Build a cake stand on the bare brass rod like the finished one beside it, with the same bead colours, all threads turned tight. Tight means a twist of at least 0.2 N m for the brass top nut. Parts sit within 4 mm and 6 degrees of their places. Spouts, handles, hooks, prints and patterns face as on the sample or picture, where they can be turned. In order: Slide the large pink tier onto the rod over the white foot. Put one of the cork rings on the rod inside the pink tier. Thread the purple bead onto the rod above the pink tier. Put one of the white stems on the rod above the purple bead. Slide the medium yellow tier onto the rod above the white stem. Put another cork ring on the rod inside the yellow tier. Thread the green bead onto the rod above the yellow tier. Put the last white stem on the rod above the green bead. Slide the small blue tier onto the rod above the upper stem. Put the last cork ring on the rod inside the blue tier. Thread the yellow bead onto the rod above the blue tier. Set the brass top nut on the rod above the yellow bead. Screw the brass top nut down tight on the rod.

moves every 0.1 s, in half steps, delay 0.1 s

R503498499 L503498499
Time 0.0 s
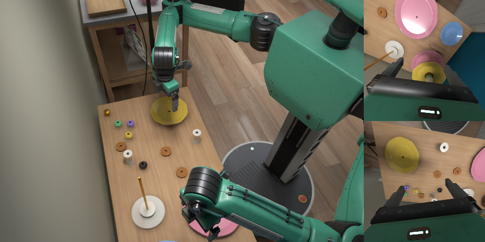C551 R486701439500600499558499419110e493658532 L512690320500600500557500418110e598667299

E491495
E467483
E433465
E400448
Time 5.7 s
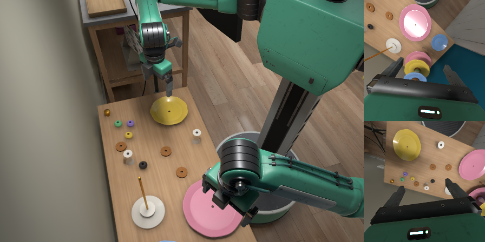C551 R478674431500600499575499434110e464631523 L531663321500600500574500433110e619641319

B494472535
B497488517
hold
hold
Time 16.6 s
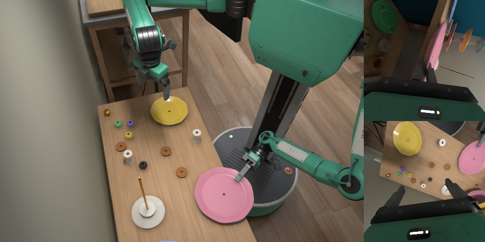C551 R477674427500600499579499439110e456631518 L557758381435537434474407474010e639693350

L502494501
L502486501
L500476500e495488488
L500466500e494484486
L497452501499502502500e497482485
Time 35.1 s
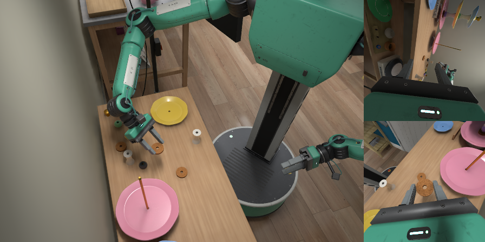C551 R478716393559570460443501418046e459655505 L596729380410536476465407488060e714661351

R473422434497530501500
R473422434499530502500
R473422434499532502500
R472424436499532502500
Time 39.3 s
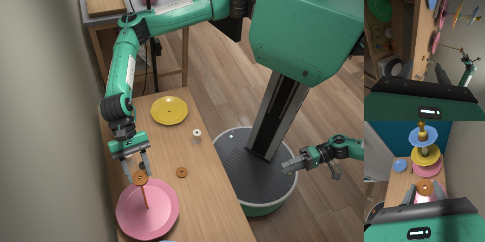C551 R472682346530570435410500457046e458643475 L596729380410536476465407488060e714661351

R501504503
R501504503
R501502503
R501502503
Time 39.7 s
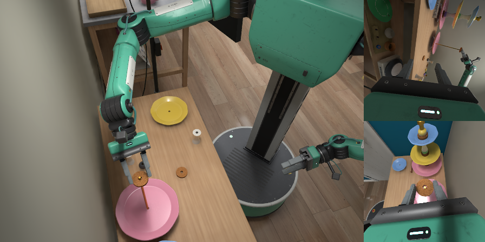C551 R473684346530571436410500457046e458643475 L596729380410536476465407488060e714661351

R501504503502500501500
hold
R501506503
hold
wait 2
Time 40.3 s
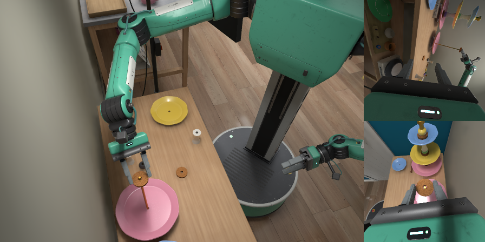C551 R473684346530571436410499457046e458643475 L596729380410536476465407488060e714661351

hold
R501504503
R501498503500500500500
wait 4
R499498502
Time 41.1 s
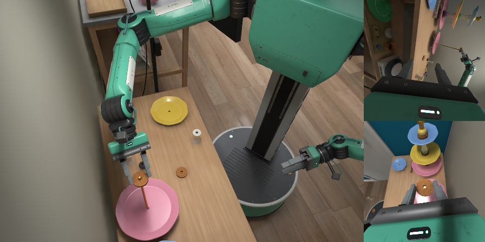C551 R473684346530571436410499457046e458643475 L596729380410536476465407488060e714661351

R499502502
R501504503
R501506503
R500508504
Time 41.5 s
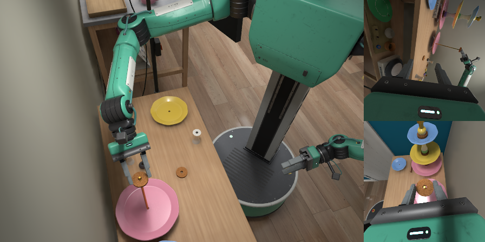C551 R472685346530571436410499457046e458644475 L596729380410536476465407488060e714661351

R501506503
R501504503
hold
hold
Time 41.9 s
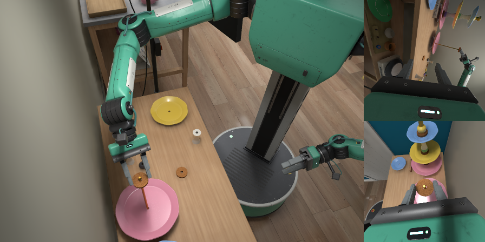C551 R472686346530571436410500457046e458644475 L596729380410536476465407488060e714661351

hold
R501504503
R501512503
R501530503
R502548501
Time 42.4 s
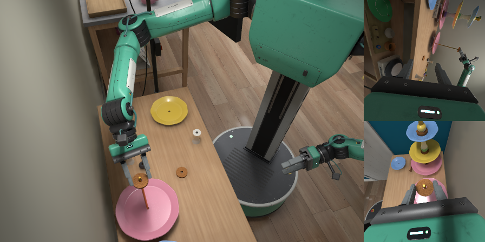C551 R472688346530571436410499457046e458645475 L596729380410536476465407488060e714661351

R502566501
R501578503
R500586504
R501588503
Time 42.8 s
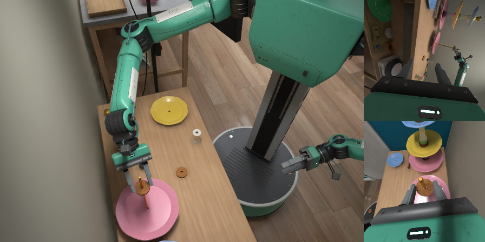C551 R472702346530571436410500457046e460652474 L596729380410536476465407488060e714661351

R501588503
R501588503
R501588503
R501586503
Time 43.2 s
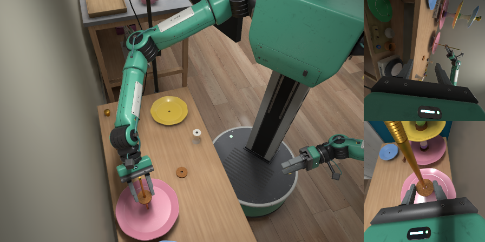C551 R472724346530571436410500457046e466664472 L596729380410536476465407488060e714661351

R501578503499500502500
R501568503
R499550502
R499534502
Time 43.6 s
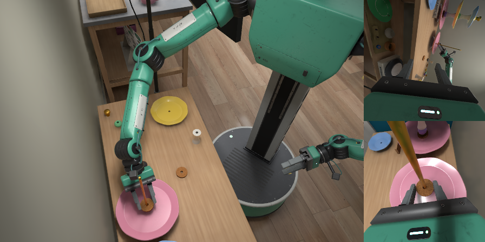C551 R472741346530571436409499458046e471672469 L596729380410536476465407488060e714661351

R501518503
R501506503
hold
hold
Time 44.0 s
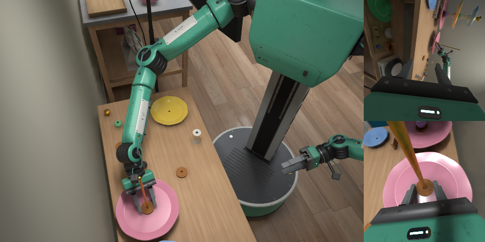C551 R472745346529571435409499458046e472674468 L596729380410536476465407488060e714661351

R501500503500500500516
hold
hold
hold
R501494503
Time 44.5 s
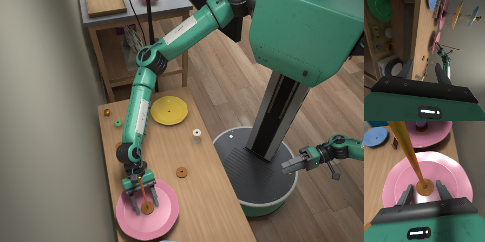C551 R472745346529571436409499458062e472674468 L596729380410536476465407488060e714661351

R498490508
R493484517
R490476524
R489470530
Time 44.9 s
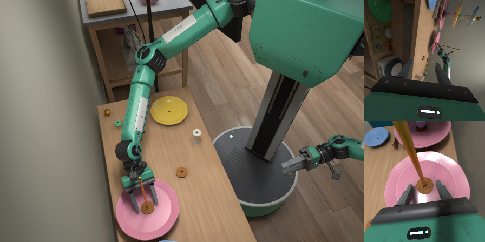C551 R471743348529571436409499458062e471673470 L596729380410536476465407488060e714661351

R489468530
R489472526
R493480517
R497488510
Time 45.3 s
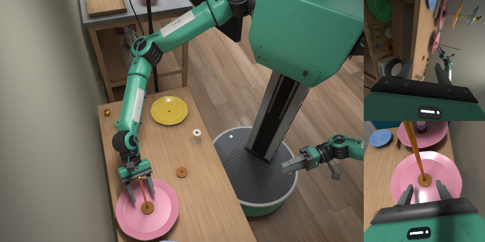C551 R468737354529571436409499458062e467669477 L596729380410536476465407488060e714661351

R500492504
hold
hold
hold
Re499496493
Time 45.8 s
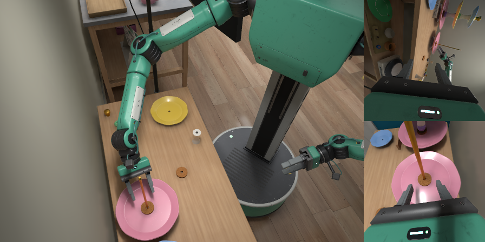C551 R468736355529571436409499458062e466668478 L596729380410536476465407488060e714661351

R502496501498502499500
R503490499493504496500
R504484497488508492500e500504513
R502478496483514489500e497500519
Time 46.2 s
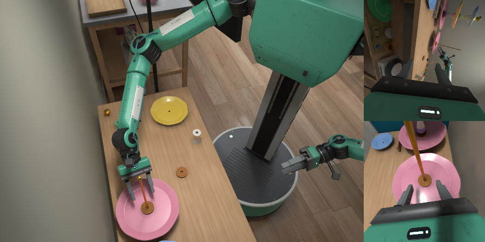C551 R469735354529568433408500460062e466668479 L596729380410536476465407488060e714661351

R499470497477518488500e495500527
R496466500473524486500e498504535
R488462505473530484500e497504541
R480460512473534484500e497504546
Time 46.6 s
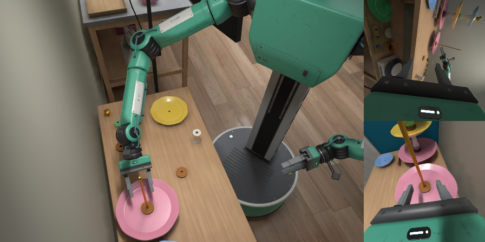C551 R467727354522550416403505478062e464668488 L596729380410536476465407488060e714661351

R470460523473540482500e498504551
R460462533476546481500
R450468548479550480500e500500556
R443476563483556480500e503500560
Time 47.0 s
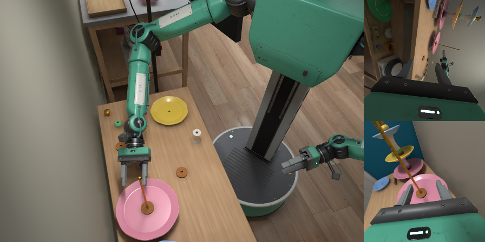C551 R458719361497533405402518509062e463667500 L596729380410536476465407488060e714661351

R439488579490560481500e503496560
R440502595496560482500e503490560
R443514610502562483500e504488558
R450522623509562482500e503484555
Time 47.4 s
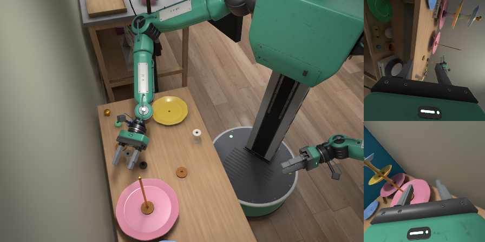C551 R446719378464531412416530545062e464665510 L596729380410536476465407488060e714661351

R461530633515560483500e504482554
R473534639521556486500
R486534644525552486500
R499530641529548488500
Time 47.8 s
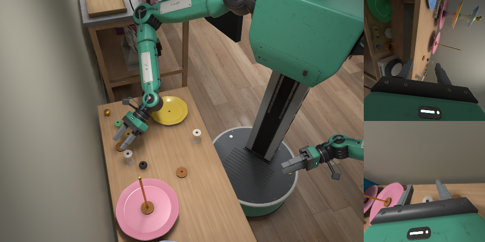C551 R438726407436548440448531580062e465661523 L596729380410536476465407488060e714661351

R509526635531544489500
R517520624531538489500
R520514609528530490500
R519506593524524492500
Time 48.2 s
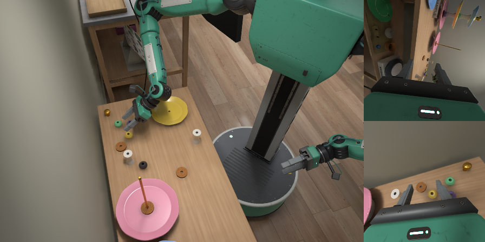C551 R441732438428565477480512597062e466655533 L596729380410536476465407488060e714661351

R519504575521520495500
R517500554515514497500
R511498531508508497500
R504498513
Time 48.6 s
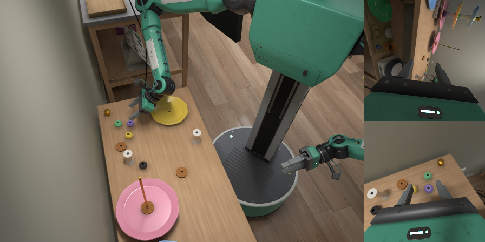C551 R444733450428569492490501599062e466653536 L596729380410536476465407488060e714661351

hold
R500498500502500501500
hold
R502498501500500500497
